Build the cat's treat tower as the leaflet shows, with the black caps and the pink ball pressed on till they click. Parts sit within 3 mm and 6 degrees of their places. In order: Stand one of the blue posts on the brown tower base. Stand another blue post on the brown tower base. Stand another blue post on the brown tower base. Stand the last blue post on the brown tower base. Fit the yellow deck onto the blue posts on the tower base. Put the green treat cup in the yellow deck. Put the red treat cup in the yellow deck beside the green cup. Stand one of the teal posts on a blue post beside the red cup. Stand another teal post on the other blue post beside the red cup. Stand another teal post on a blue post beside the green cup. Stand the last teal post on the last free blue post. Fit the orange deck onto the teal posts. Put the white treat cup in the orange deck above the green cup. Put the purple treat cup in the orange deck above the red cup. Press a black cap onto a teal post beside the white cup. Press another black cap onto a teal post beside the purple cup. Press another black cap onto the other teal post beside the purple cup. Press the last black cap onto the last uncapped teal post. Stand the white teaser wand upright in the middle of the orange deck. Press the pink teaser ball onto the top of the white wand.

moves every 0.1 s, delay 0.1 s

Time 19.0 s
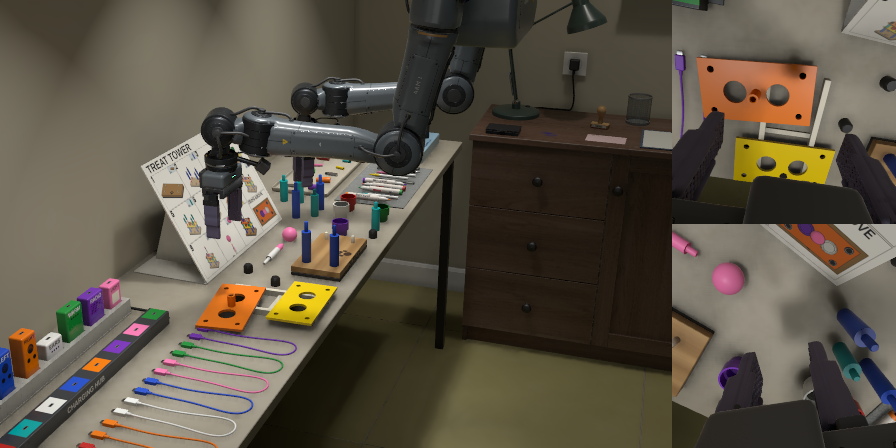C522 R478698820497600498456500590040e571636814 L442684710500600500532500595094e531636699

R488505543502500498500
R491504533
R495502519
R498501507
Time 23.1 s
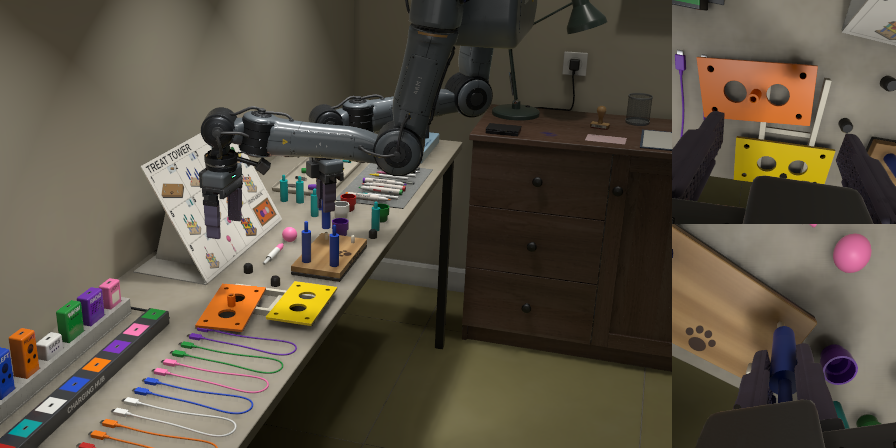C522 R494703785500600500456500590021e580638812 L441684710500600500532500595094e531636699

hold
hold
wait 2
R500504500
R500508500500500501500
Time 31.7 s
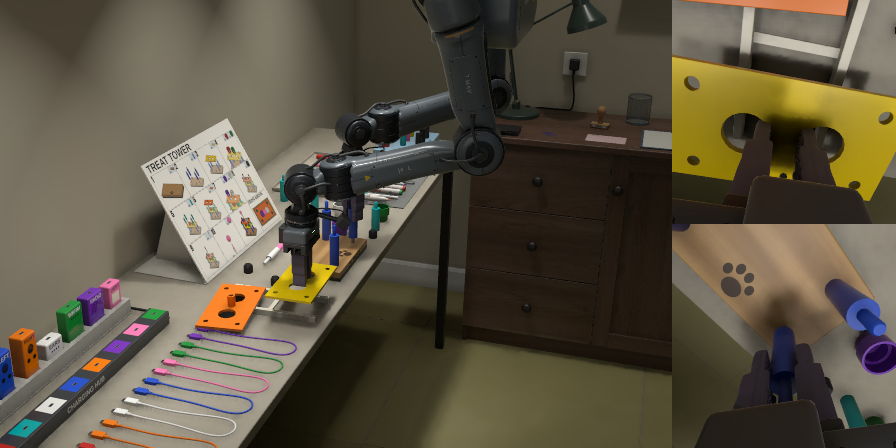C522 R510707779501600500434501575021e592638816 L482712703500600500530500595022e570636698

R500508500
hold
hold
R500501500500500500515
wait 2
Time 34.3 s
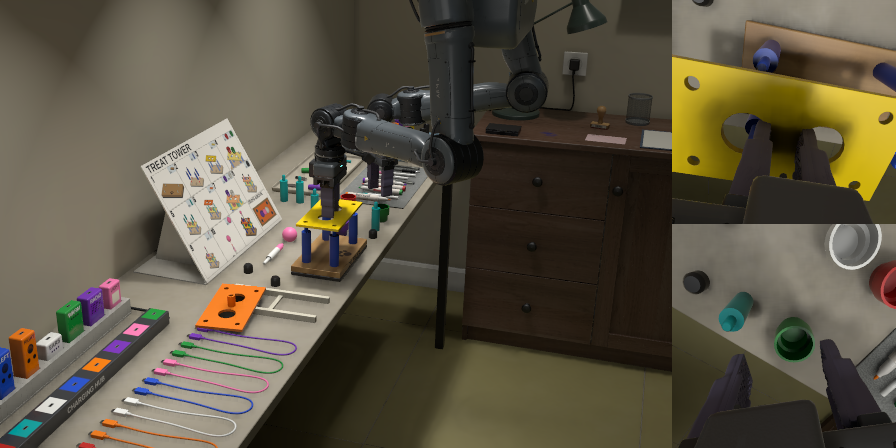C522 R529708830500600499454500589058e615634808 L497694754500600500532500595022e556637686

R500508504
hold
R500500499
hold
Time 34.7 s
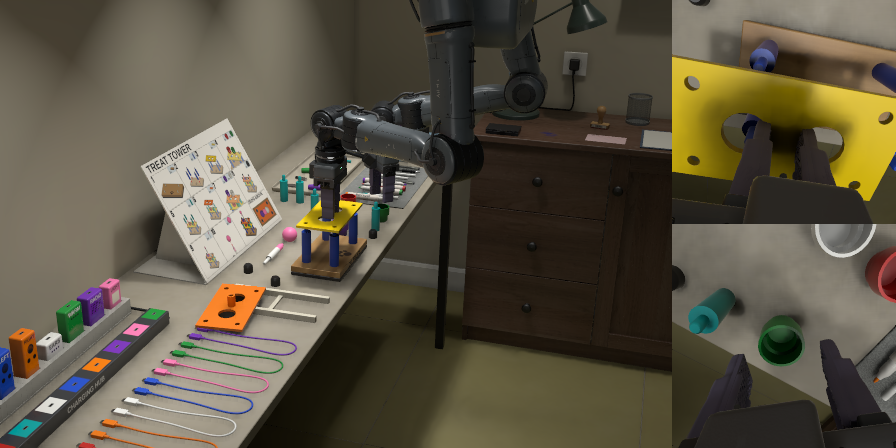C522 R530712833500600500456500590058e614634809 L497694754500600500532500595022e556637687

L500500507
L500500518500501500500
L500500525
L500500525
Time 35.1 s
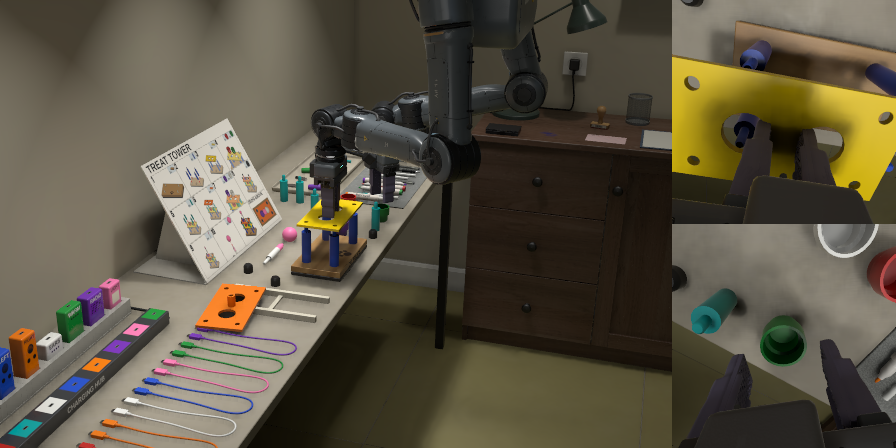C522 R530712832500600500456500590058e614634809 L497695758500600500532500595022e554638688

L500501518
L500503509
L500505502
L500506499
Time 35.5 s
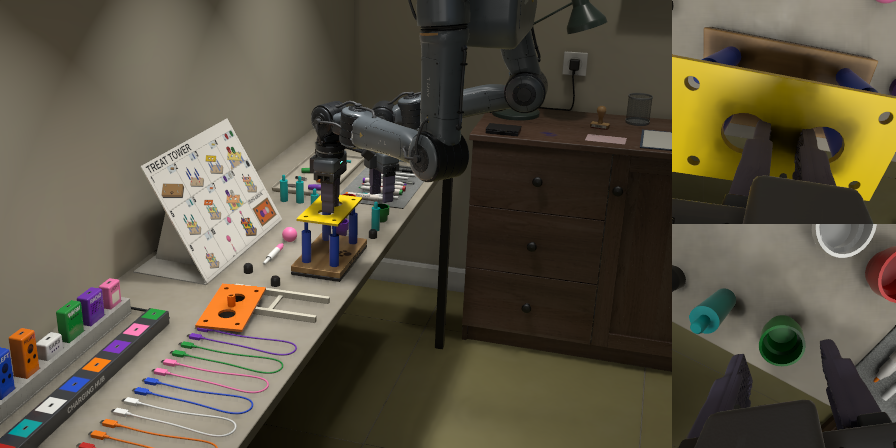C522 R530712832500600500456500590058e614634809 L497695766500600500533500594022e550638693

L500508499
L500510500
L500511500
L500512500
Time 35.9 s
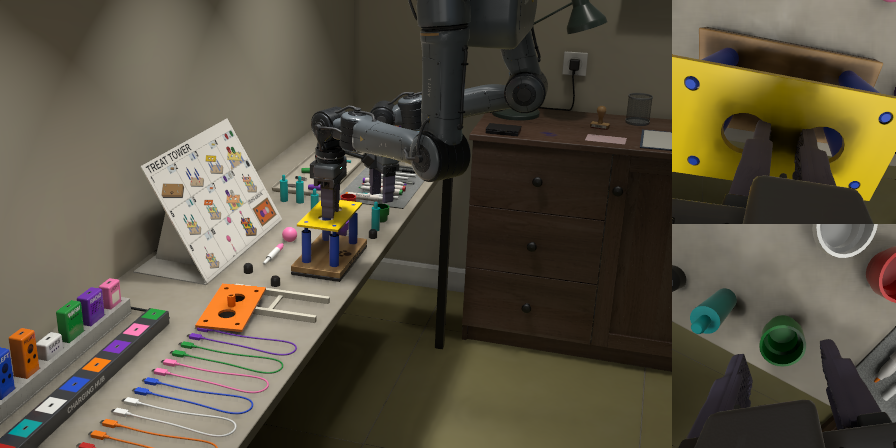C522 R530712832500600500456500590058e614634809 L497699766500600500533500594022e551638694

L500509500
L500504500
hold
hold
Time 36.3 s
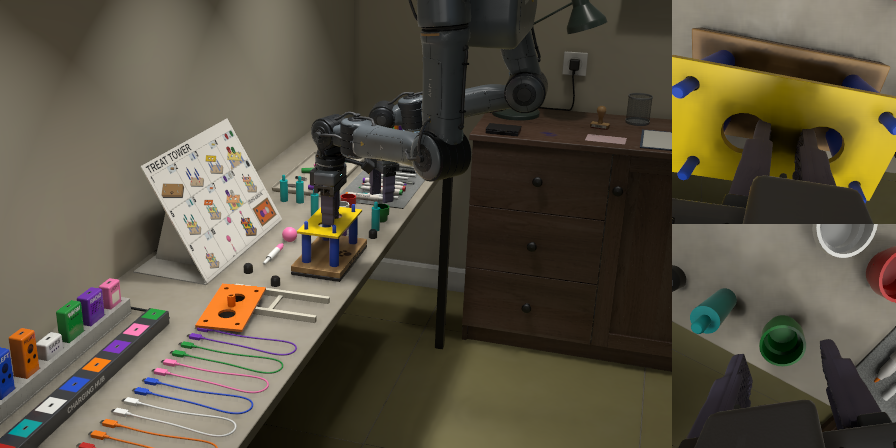C522 R530712832500600500456500590058e614634809 L497703766500600500533500594022e551638695

R500510499
R500521499499500500500
R499523500e492502497
R499519500
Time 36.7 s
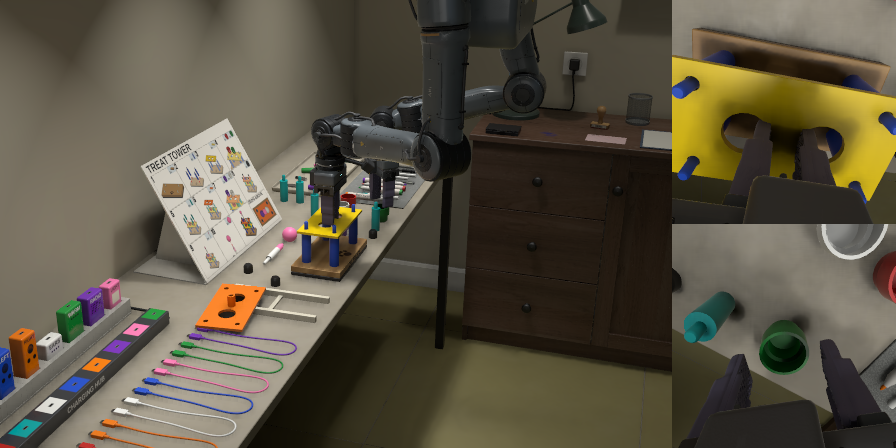C522 R530717832500600500456500590058e613634810 L497703766500600500533500594022e551638695

R500511499
hold
hold
R500500500500500500483 L500500500500500500518
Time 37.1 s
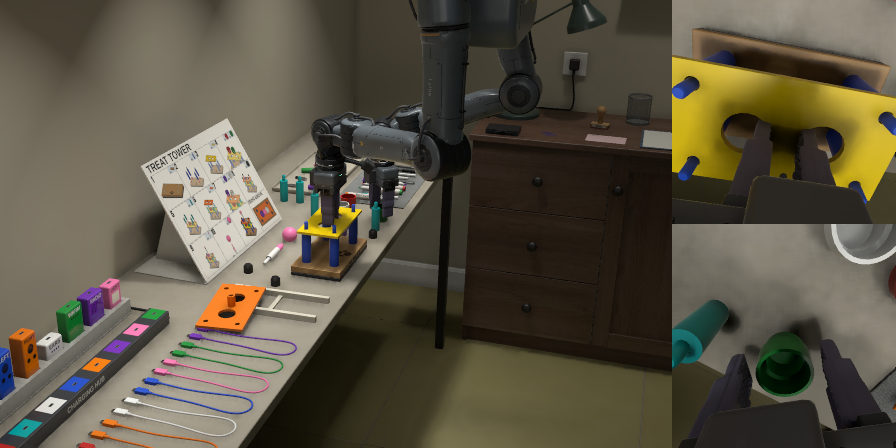C522 R530722832500600499456501590058e611635809 L497703766500600500533500594022e551638695

hold
hold
hold
hold
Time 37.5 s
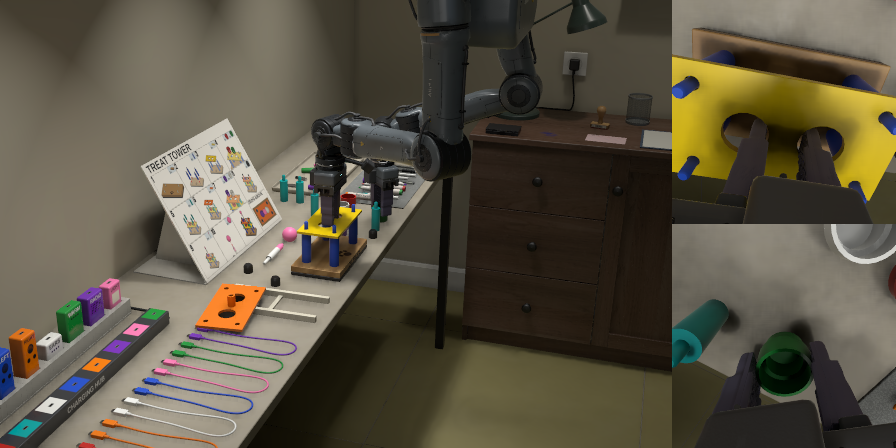C522 R530722832500600499456501590042e611635809 L497703766500600500533500594035e551638695

hold
R499497500 L500498499
R500486500 L498489493
R500474499 L495480485
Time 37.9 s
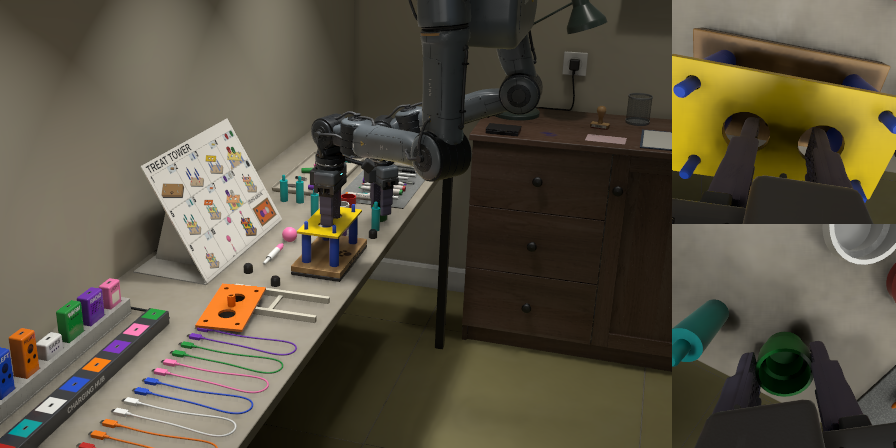C522 R530721832500600499456501590042e611635809 L497702765500600500533500594040e551638694

R498463495 L489483470
R494456491500501500500 L484491455
R489460480500503500500 L483496449
R484467469500504500500 L483497449
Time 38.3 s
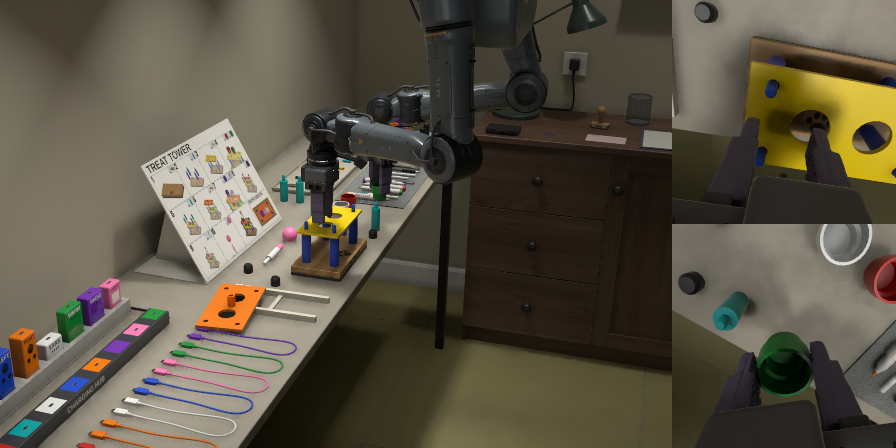C522 R528704829500600500457500590042e615634808 L491696750500600500533500594040e556637689

R480477462500505500500 L482497450
R478485459500506500500 L481497449
R477489457500506500500 L482497449
R477490456500505500500 L483497451
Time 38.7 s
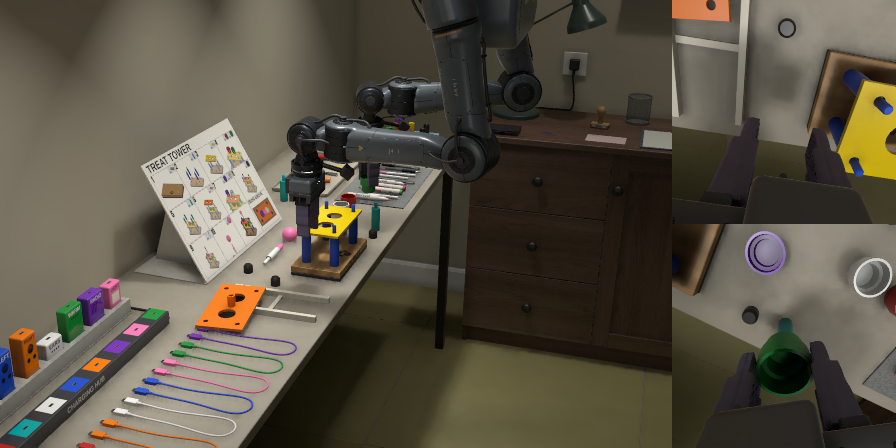C522 R519695812500600500465500593042e611635816 L484694727500600500533500594040e565636689

R477490456500505500500 L486498460
R477489457499505500500 L490498471
R477489457499505500500 L494499485
R477490456499505500500
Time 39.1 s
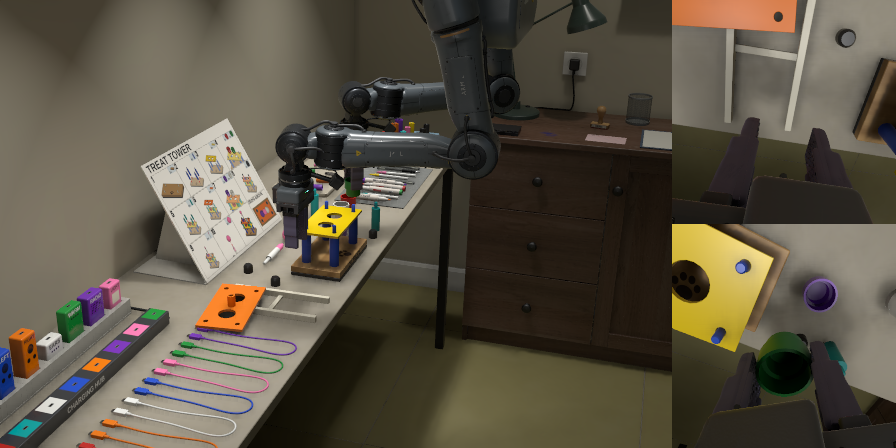C522 R509690793500600500472500596042e598638819 L479693711500600500533500594040e567636694

R477494457500505500500
R479499460500505500500
R486509473500504500500
R494516487
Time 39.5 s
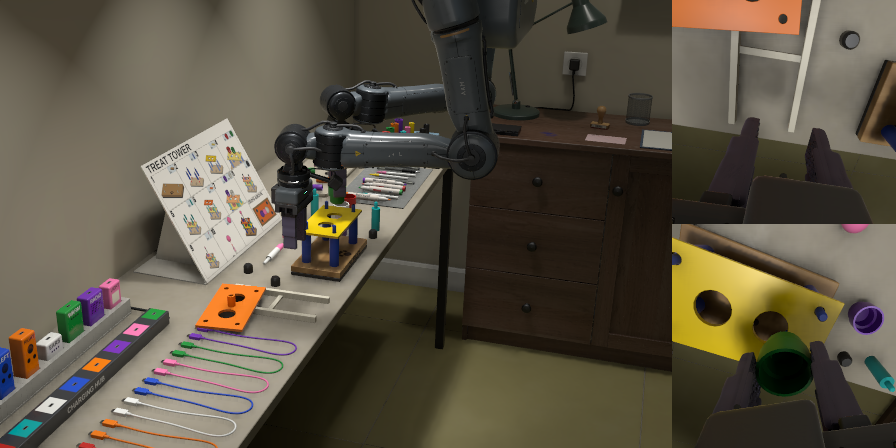C522 R500689774500600501480499598042e582638815 L478693711500600500533500594040e567636694

R499513496
R500504500499500500500
hold
R500500500
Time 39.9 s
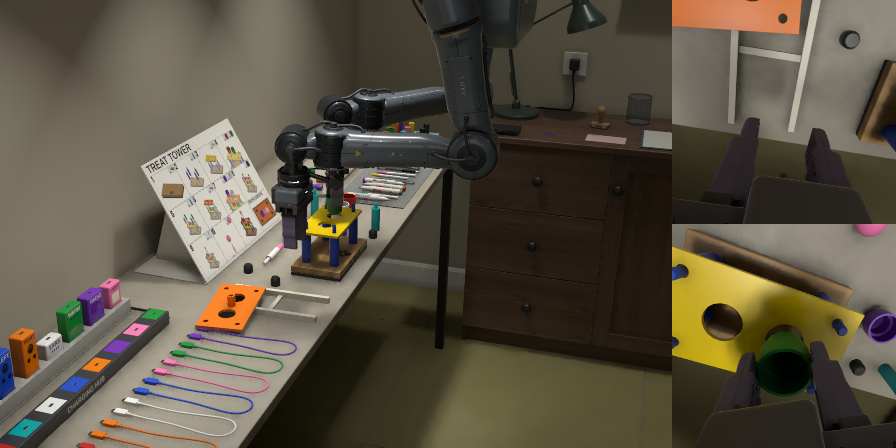C522 R499693773500600500481500598042e580638812 L478693711500600500533500594040e567636693

hold
R500504500
R500507500
R500509500
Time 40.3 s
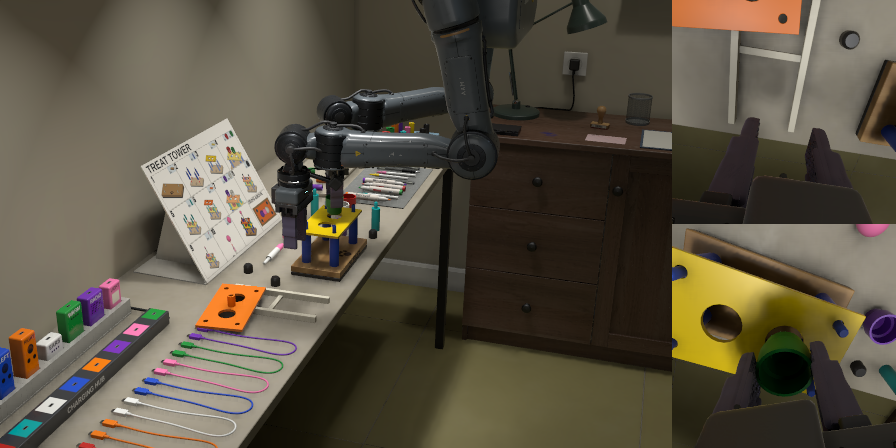C522 R499694773500600500480500598042e580638812 L478693711500600500533500594040e567636694

R500509500
R500512500
R500514500
R500509500
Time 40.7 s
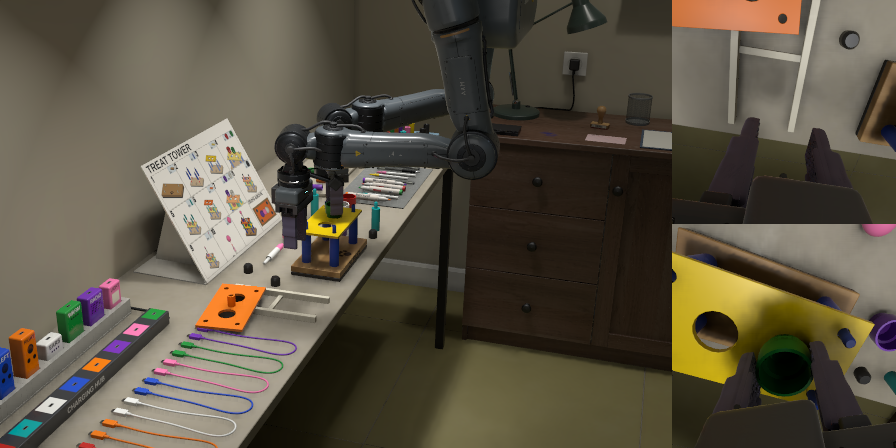C522 R499699773500600500480500598042e581638811 L478693711500600500533500594040e567636694

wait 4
R500500500500500500510
hold
hold
hold
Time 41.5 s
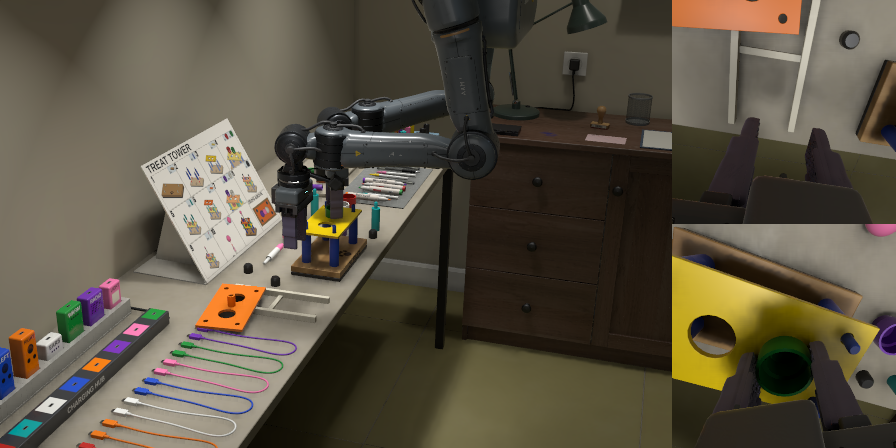C522 R499701773500600500480500598042e581638811 L478693711500600500533500594040e567636694

hold
hold
R500493501
R501480502
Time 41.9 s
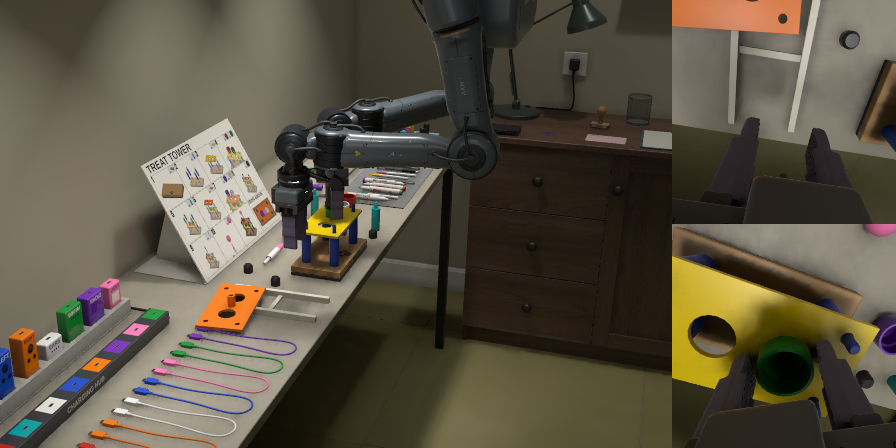C522 R499700773500600500480500598052e581638811 L478693711500600500533500594040e567636694

R502475512500498500506
R503480528500495500500
R505491542500492499500
R506503547500491499500
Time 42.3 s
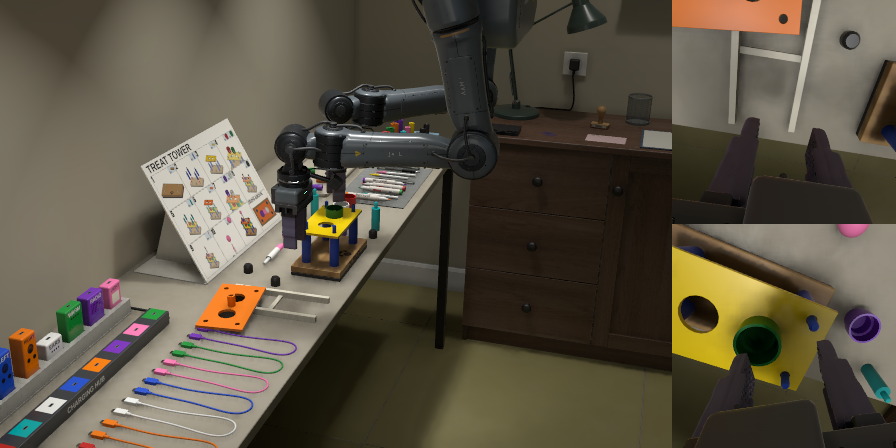C522 R500691781500600500475500597058e583638814 L478693711500600500533500594040e567636694

R506511548500491500500
R506515548500491500500
R506515548501491500500
R506515547501491501500
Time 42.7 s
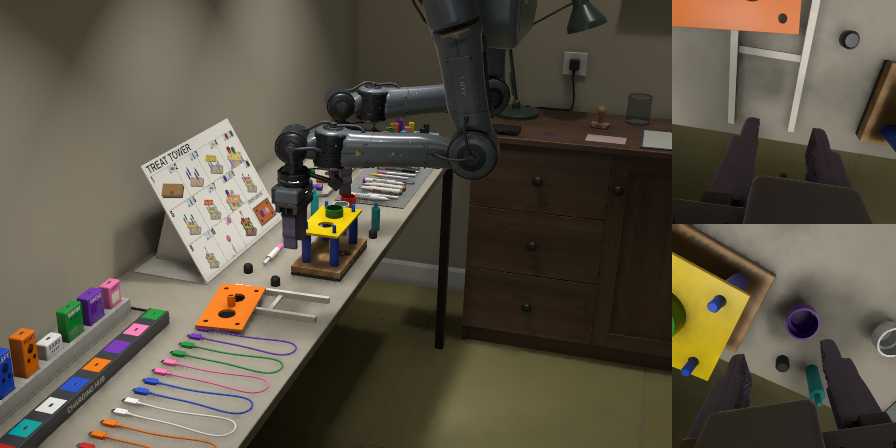C522 R503696803501600499462501592058e591638815 L478693711500600500533500594040e567636694

R506516547500491500500
R506516547500491500500
R505516547501491500500
R506515547501491500500
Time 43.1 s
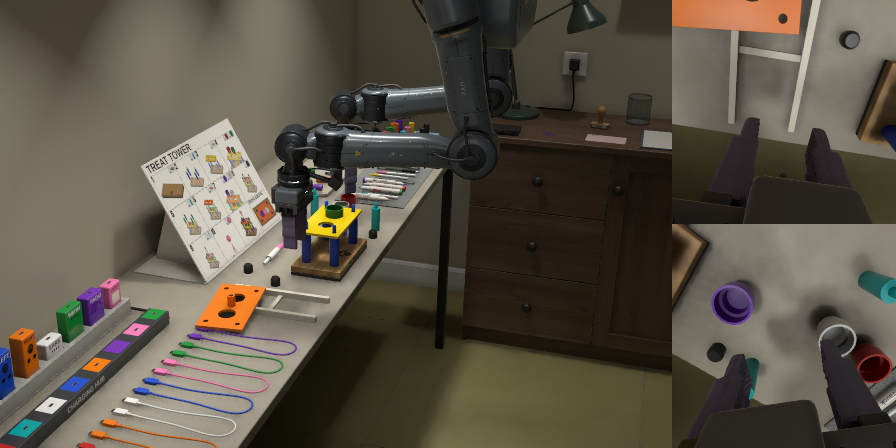C522 R505703824500600500449501586058e595638814 L478693711500600500533500594040e567636694

R505515548500491501500
R506515547500491500500
R505513541501492500500
R503510532501494500500
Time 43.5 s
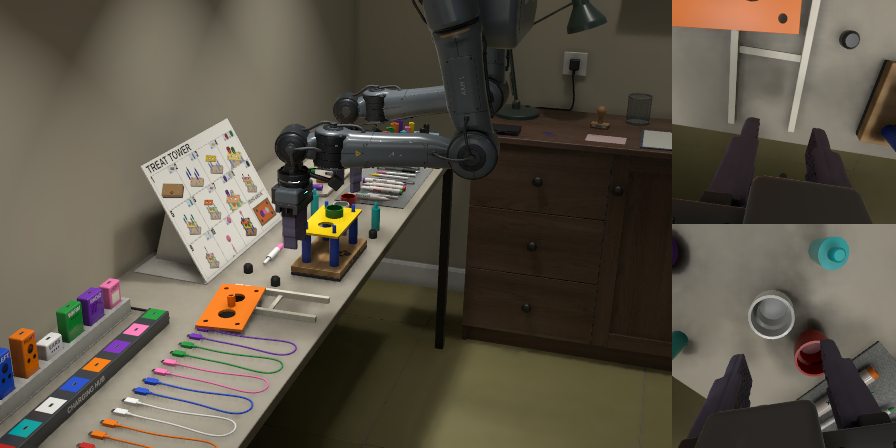C522 R508710844500600500438501578058e592638815 L478693711500600500533500594040e567636694

R503507520500497500500
R501502508
hold
R500500499
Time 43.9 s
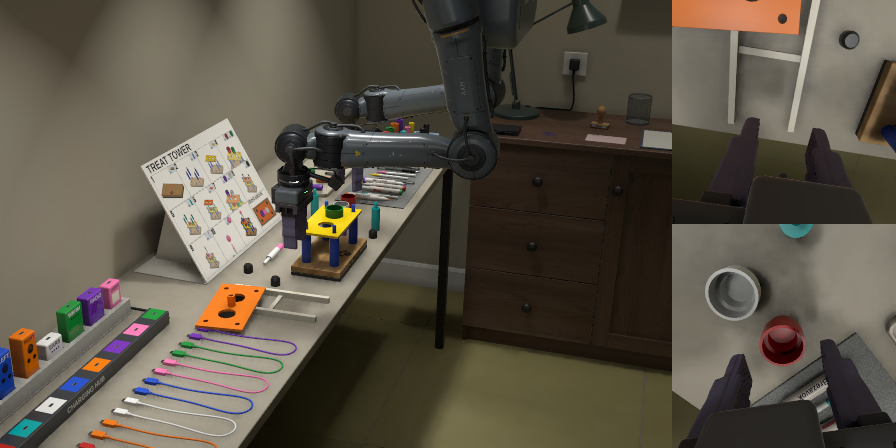C522 R508712852500600500434500575058e590638818 L478693711500600500533500594040e567636694

hold
R500506500
R500516499501499500500
R500522499
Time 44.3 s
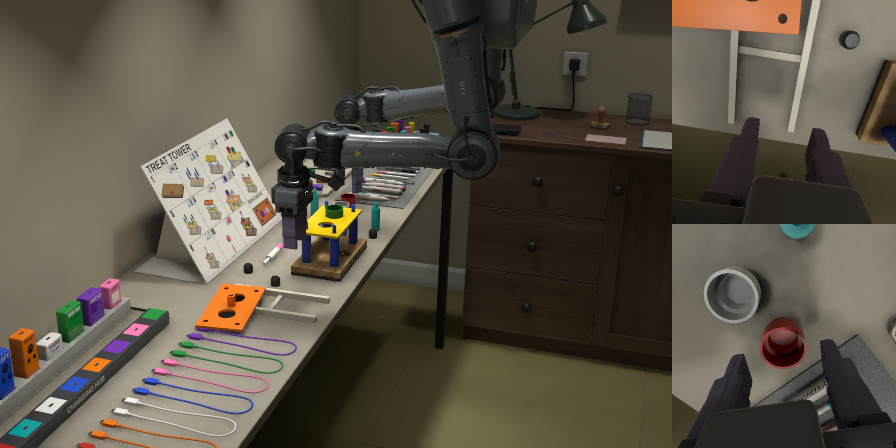C522 R508714851500600500434500575058e590638819 L478693711500600500533500594040e567636694

R500522500
R500515500
R500506500
hold
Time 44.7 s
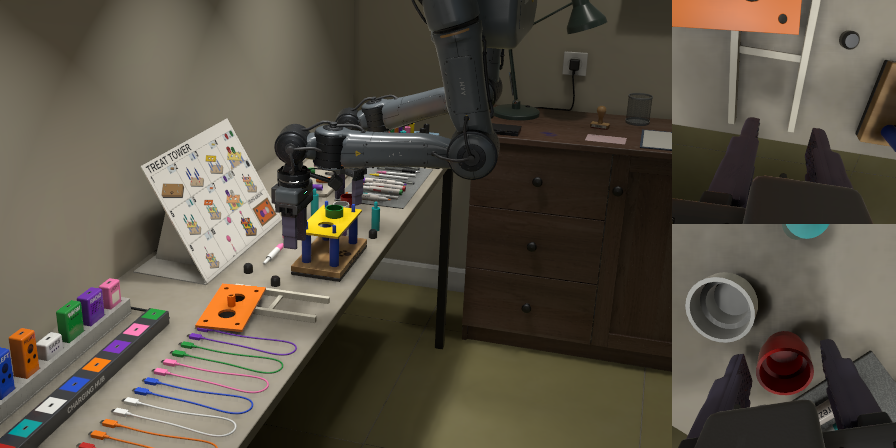C522 R508722851500600501434500575058e589638822 L478693711500600500533500594040e567636694

hold
R500500500500500500482
hold
hold
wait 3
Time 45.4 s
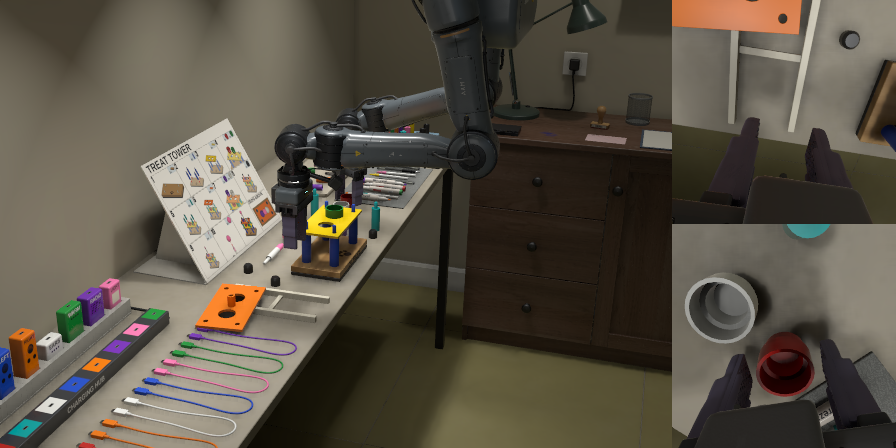C522 R508722851500600501434500575051e589638822 L478693711500600500533500594040e567636694

hold
hold
R500493500
R500479499
R499467493500499500500
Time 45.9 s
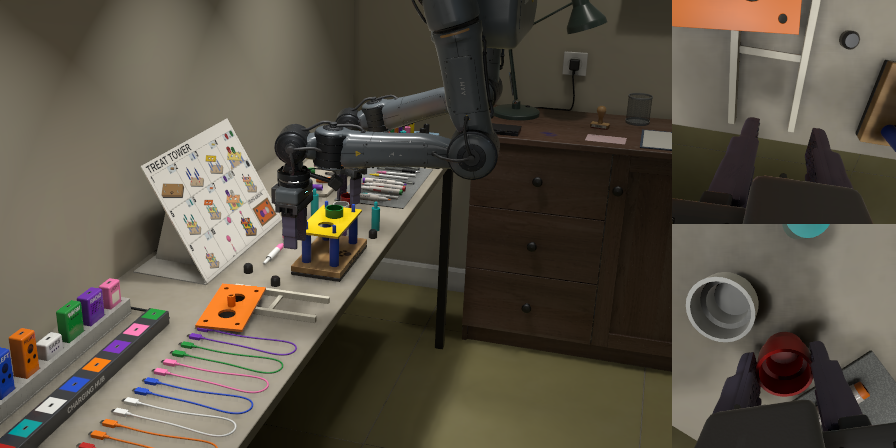C522 R508721851500600501434499575042e589638822 L478693711500600500533500594040e567636694

R497460483500498500500
R495462472499496500500
R493470462499493500500
R493478455500492499500
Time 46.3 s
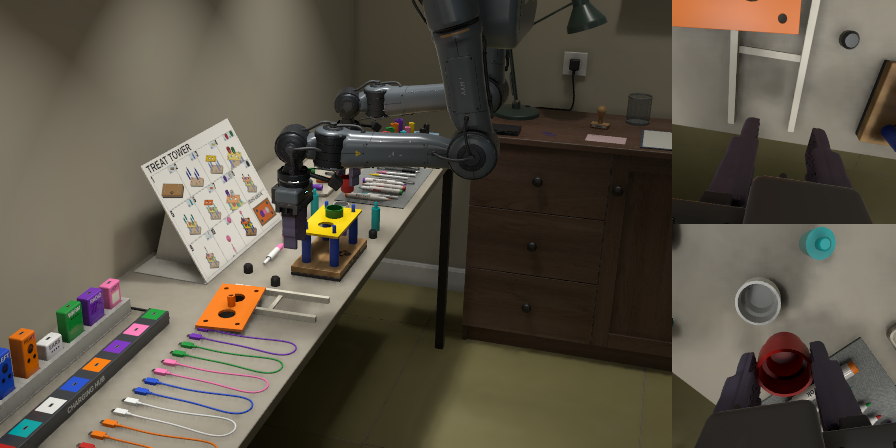C522 R507705844499600500431499573042e592638815 L478693711500600500533500594040e567636694

R493483452500492499500
R492485451500492500500
R492486451500492500500
R492485452499493500500
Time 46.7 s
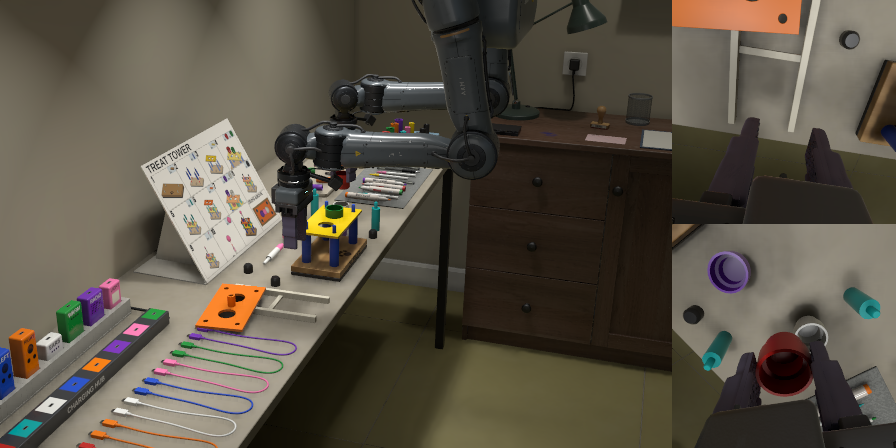C522 R504696823500600501423499564042e593638813 L478693711500600500533500594040e567636693

R492485452499493500500
R492485451500492500500
R492485451500492500500
R492487451499492500500
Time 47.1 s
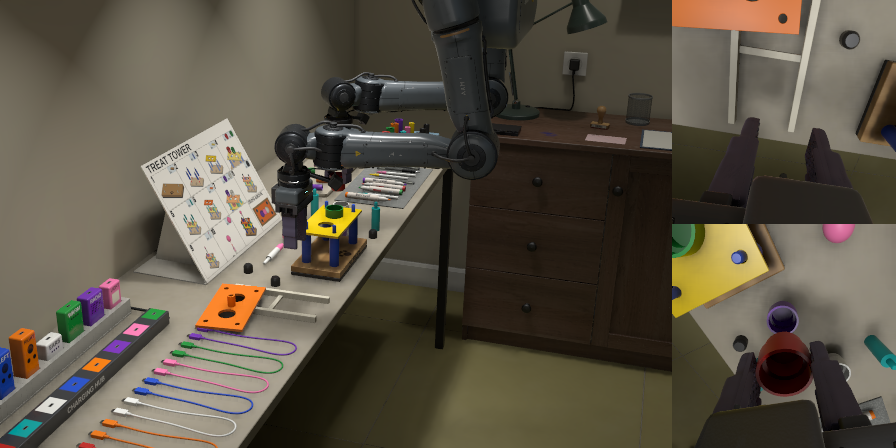C522 R501690802500600501416499554042e590638812 L478693711500600499533501594040e567636693

R492489451499492500500
R492491450499492500500
R492494450500492500500
R492501450500492500500
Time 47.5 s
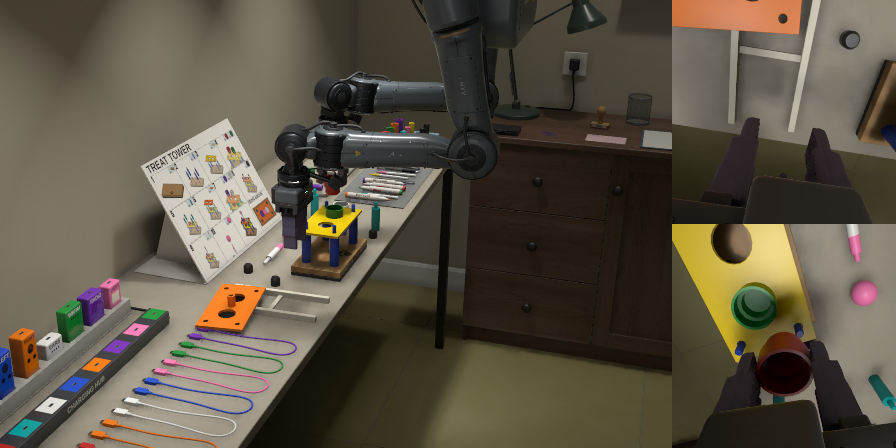C522 R497685780500600500410500543042e582638808 L478693711500600499533501594040e567636693

R492509453499493500500
R494516464499494500500
R497522480
R500519494500499500500
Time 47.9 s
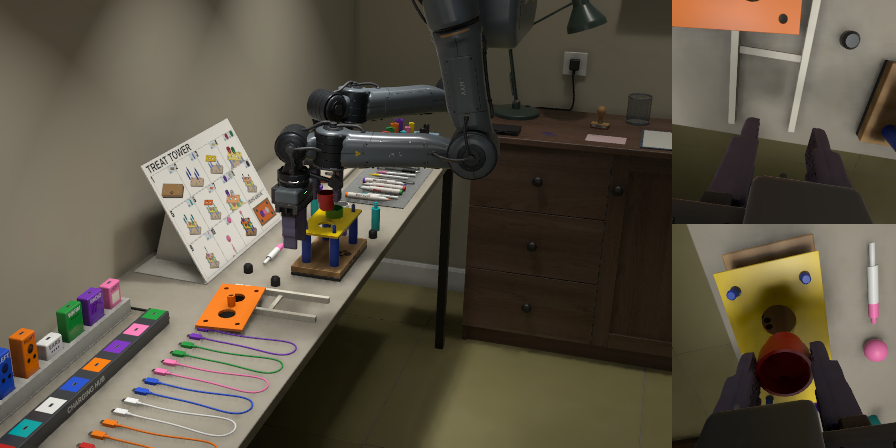C522 R494688760500600500406500533042e573636804 L478693711500600499533501594040e567636693

R500509499
hold
hold
hold
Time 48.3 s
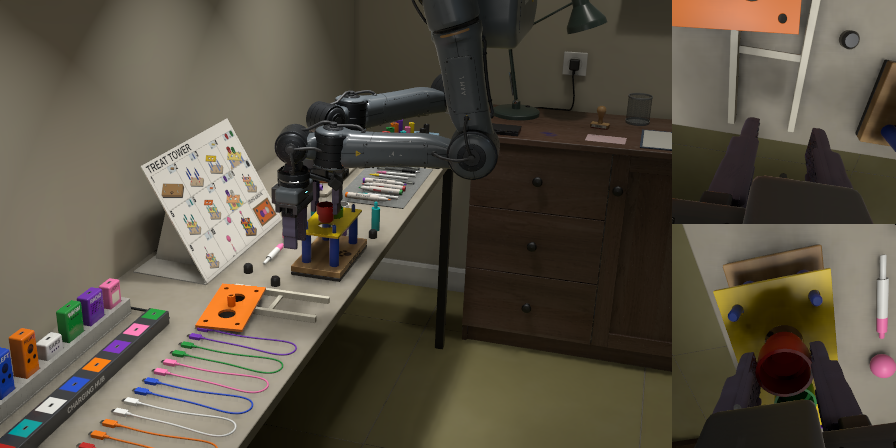C522 R494693758500600501405500532042e571636805 L478693711500600500533500594040e567636693

R501504501
R500507501
R500509501500499499500
R500510500
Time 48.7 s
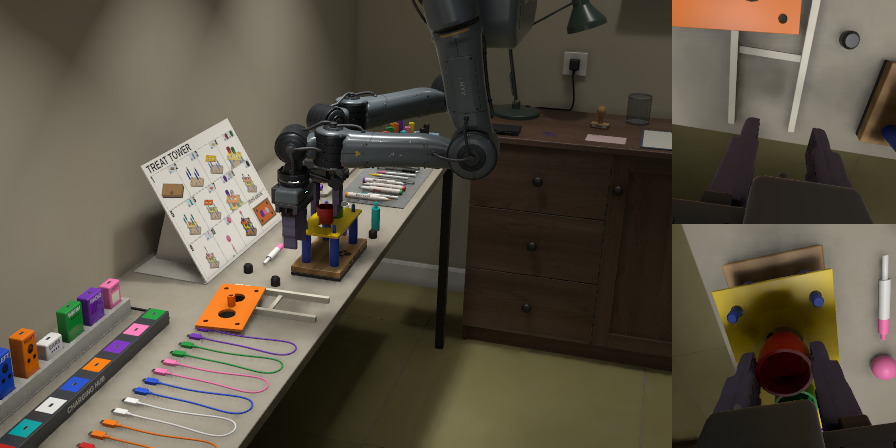C522 R494695758500600500405500532042e571636805 L478693711500600500533500594040e567636694

R500512500
R500513500
R500509500
hold
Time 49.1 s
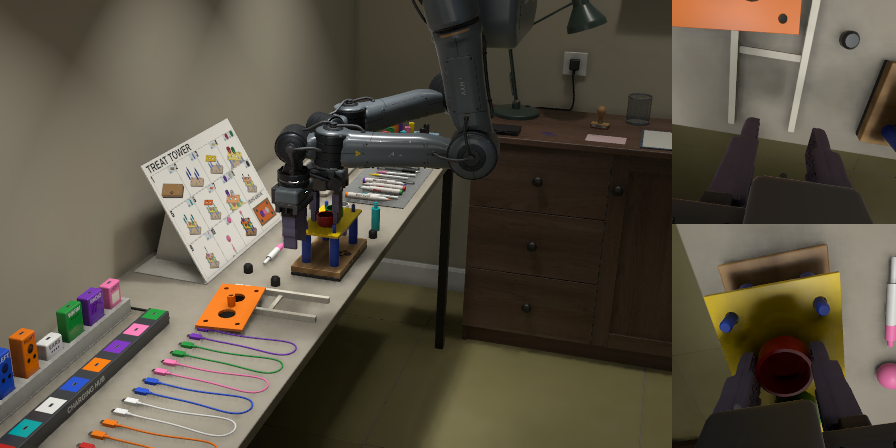C522 R494700758501600500405501532042e570636805 L478693711500600500533500594040e567636694

hold
R500500500500500500510
hold
hold
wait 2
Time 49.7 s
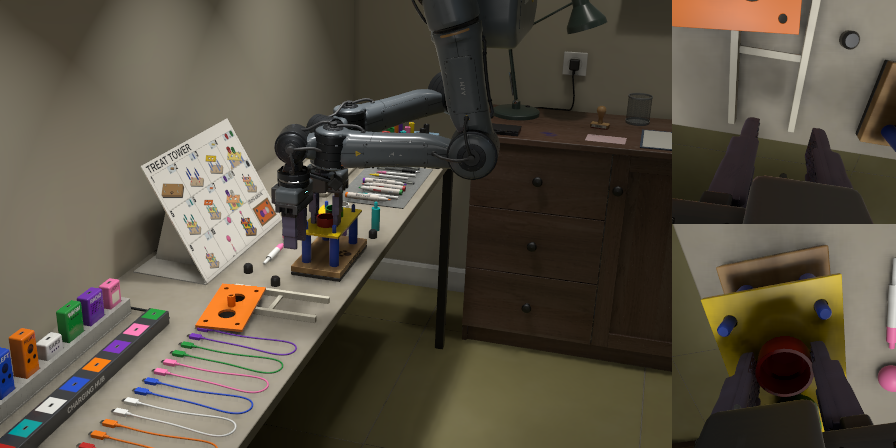C522 R494701758501600500405500532051e570636806 L478693711500600500533500594040e567636694

hold
R500498501
R501487502
R504475506500501501488
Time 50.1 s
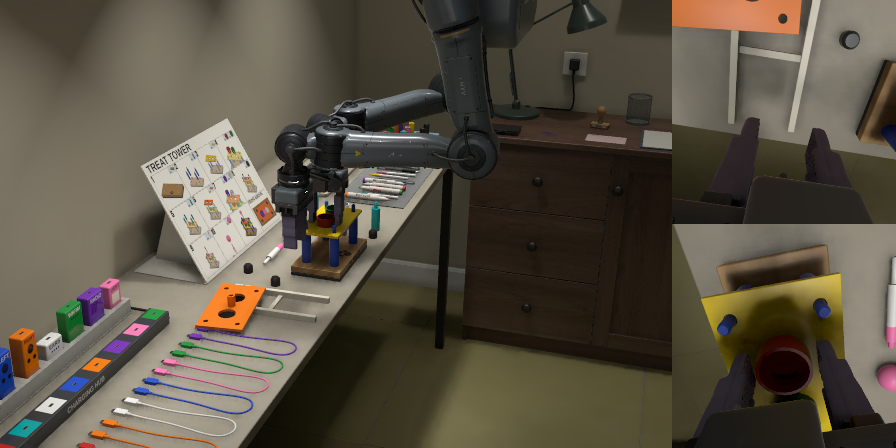C522 R494699759501600500405500532052e570636805 L478693711500600500533500594040e567636694

R510473515499506502500
R516479524499511503500
R520491530499514504500
R521501532499516505500
